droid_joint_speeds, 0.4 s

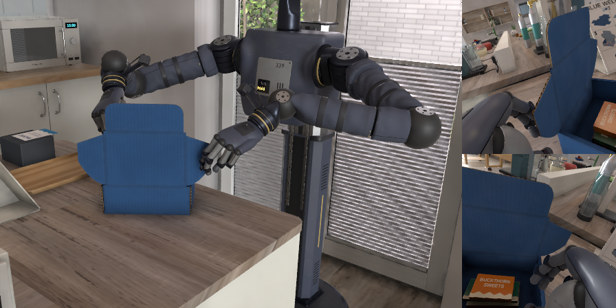R joints 64 43 -51 99 73 -66 34, 590 -119 1019, -9 40 -91, 94 33 5, 25, tips 15 27 125, 23 67 126, 7 67 125, -10 40 66, -21 40 59. L joints 63 57 -68 126 35 -58 83, 539 132 990, 23 -41 -88, -97 -4 -24, 21, tips 15 -29 125, 24 -67 126, 6 -64 126, -10 -40 66, -21 -39 59. Torso joints 677. Base. Camera 1328 833 1379, -73 -60 -32, -64 77 2

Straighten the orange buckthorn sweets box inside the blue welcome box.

[-0.03, -0.06, 0.08, -0.20, -0.12, 0.12, 0.49, 0.73, 0.000, 0.000, 0.000, 0.000, 0.000, 0.000, 0.000, 0.000, 0.000, 0.000, 0.000, 0.000, 0.000, 0.000, 0.000, 0.27, -0.22, -0.24, -0.19, 0.21, -0.01, -0.68, 0.82, 0.000, -0.003, 0.001, 0.000, 0.012, -0.002, 0.000, 0.002, -0.003, 0.000, 0.000, 0.000, 0.000, 0.000, 0.000, 0.000, 0.000, 0.000, 0.000]
